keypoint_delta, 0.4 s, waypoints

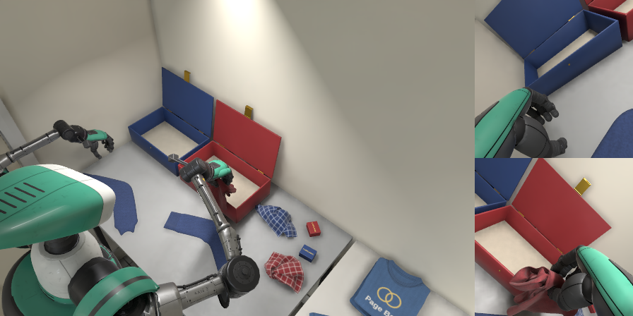R -83 997 826, 5 100 6, 56 -8 83, 8, tips 10 39 123, 21 62 125, 5 63 125, -13 59 122, -28 59 110. L -564 1091 1069, 0 100 1, -63 0 -78, 36, tips 15 -22 125, 21 -72 125, 4 -73 125, -12 -73 122, -28 -75 109. Base. Camera 1205, -1 73 69, 100 1 0

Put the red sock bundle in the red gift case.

R553486555499500500493503483t509530485i499483493m500491497r501495498l500500500 L500500500497500497502500504t500500500i500500500m500500500r500500500l500500500 B500500500
